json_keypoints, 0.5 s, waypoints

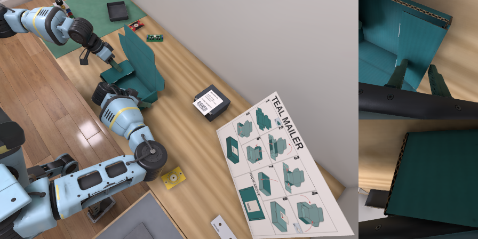R 559 -125 29, 62 -30 -72, 13 95 -28, 27. L 589 89 76, 25 -33 -91, 12 94 -31, 41. Base. Camera 294 -505 769, 37 26 -89, 65 -76 5
{"right": {"points": [484.0, -89.8, 115.8, 555.9, -147.7, 35.5, 561.8, -103.1, 22.4]}, "left": {"points": [558.6, 128.2, 184.7, 592.5, 117.6, 66.0, 585.4, 59.7, 85.0]}, "base": [0.0, 0.0, 0.000]}

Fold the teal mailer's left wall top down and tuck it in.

{"right": {"points": [484.7, -90.8, 102.1, 557.9, -149.8, 23.9, 564.4, -105.4, 10.5]}, "left": {"points": [524.6, 99.0, 145.4, 591.4, 112.1, 44.3, 586.5, 70.3, 44.4]}, "base": [-0.2, 0.1, 0.000]}
